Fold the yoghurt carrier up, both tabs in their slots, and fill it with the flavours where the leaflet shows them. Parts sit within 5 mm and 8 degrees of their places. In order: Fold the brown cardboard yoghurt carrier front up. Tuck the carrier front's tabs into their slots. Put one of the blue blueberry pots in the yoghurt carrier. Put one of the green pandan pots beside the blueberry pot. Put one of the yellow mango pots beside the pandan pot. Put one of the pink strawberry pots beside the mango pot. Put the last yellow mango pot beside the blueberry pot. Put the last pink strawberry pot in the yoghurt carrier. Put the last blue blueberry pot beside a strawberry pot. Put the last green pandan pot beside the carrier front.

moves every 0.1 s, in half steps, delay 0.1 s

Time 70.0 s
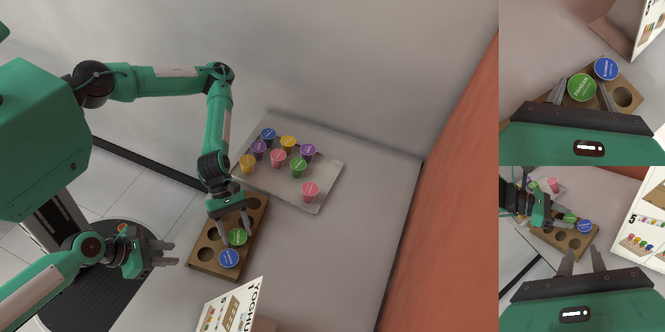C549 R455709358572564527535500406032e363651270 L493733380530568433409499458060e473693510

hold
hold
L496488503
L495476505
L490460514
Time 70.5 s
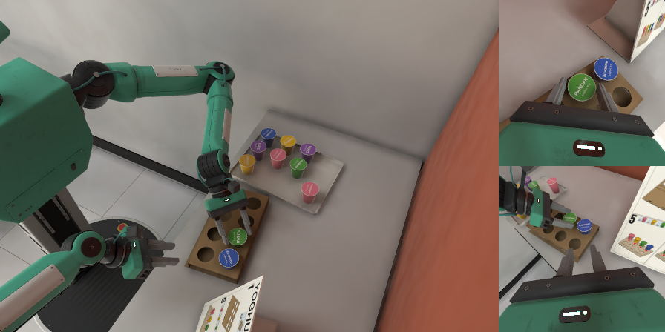C549 R455709357572564527535500406032e363651270 L493731381530568433409499458060e473693510

L488450523500498500510
L489452539500494500500
L491464552502490500500
L494484570504486501500
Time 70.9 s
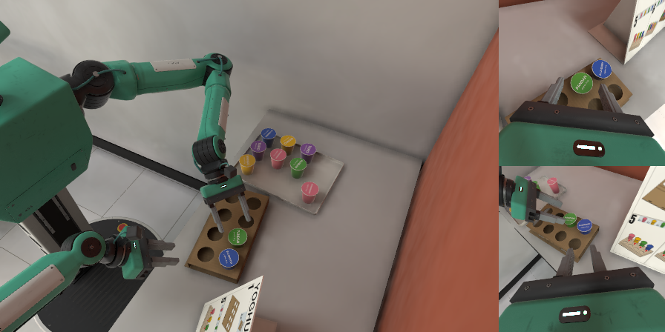C549 R455709358572564527535500406032e363651270 L491722387532568434410499456070e472688515

L501496583502486502500
L505500593502488500500
L506502599502492500500
L508500600
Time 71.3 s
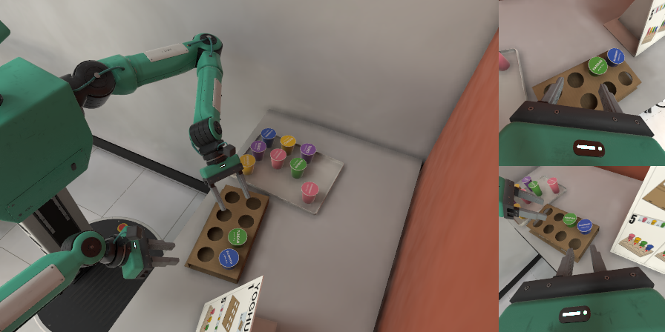C549 R455709358572564527535500406032e363651270 L491722405538570439415500447070e464678529

L508500598500504502500
L510500598500512502500
L509502596502516500500
L510500588502518500500e439430533
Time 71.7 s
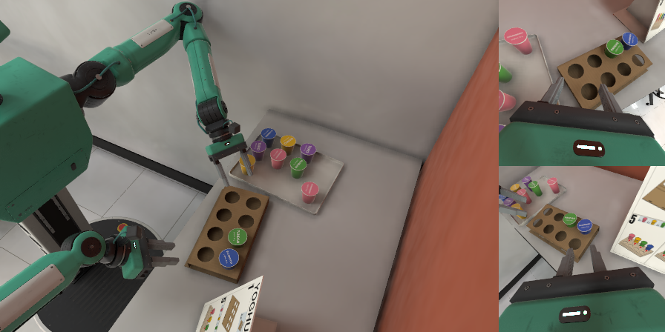C549 R455709358572564527535500406032e363651270 L493722424535570438413499450070e448659545

L510500579500518500500e447448524
L510498575500520500500e453462521
L510498575502522500500e458478518
L509498570500522500500e462494517
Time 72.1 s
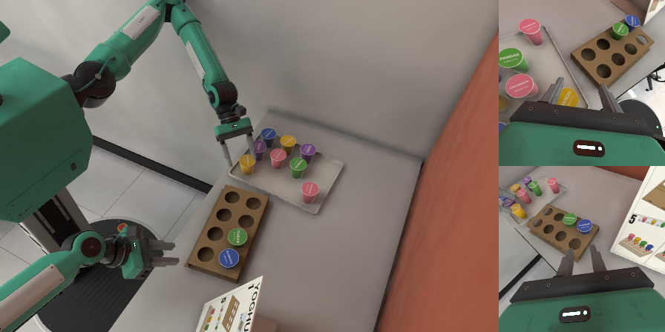C549 R455709358572564527535500406032e363651270 L496722444526571434407500464070e435646551

L504500554500518500500
L501496536500514500500
L499496518500508500500
L499498506
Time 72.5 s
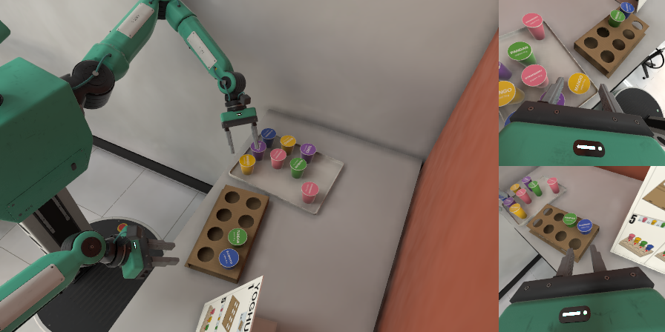C549 R455709358572564527535500406032e363651270 L497722455518571431403500474070e428645554

hold
hold
L496498499
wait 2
L496498499
hold
